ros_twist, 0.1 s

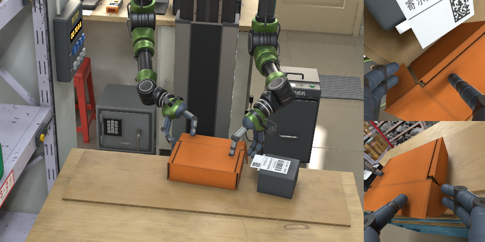R 419 -37 71, 82 36 -44, 18 -90 -40, 53, tips 0 -35 145, 12 34 147, -12 35 147. L 489 166 71, 24 -28 -93, 63 -68 37, 78, tips 0 47 146, 12 -48 147, -12 -49 147. Base. Camera 2180 101 1116, -87 -7 -49, -10 99 4

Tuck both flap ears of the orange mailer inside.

right_twist: {linear: {x: 0.000, y: 0.000, z: 0.000}, angular: {x: 0.00, y: 0.00, z: 0.00}}
right_gripper: {position: 0.052}
right_thumb: {thumb_x: 0.000, thumb_y: 0.000, thumb_z: 0.000}
right_index: {index_x: 0.000, index_y: 0.000, index_z: 0.000}
right_middle: {middle_x: 0.000, middle_y: -0.009, middle_z: -0.001}
left_twist: {linear: {x: 0.000, y: 0.000, z: 0.000}, angular: {x: 0.00, y: 0.00, z: 0.00}}
left_gripper: {position: 0.079}
left_thumb: {thumb_x: 0.000, thumb_y: 0.011, thumb_z: -0.001}
left_index: {index_x: 0.000, index_y: 0.000, index_z: 0.000}
left_middle: {middle_x: 0.000, middle_y: 0.000, middle_z: 0.000}
cmd_vel: {linear: {x: 0.000, y: 0.000}, angular: {z: 0.00}}
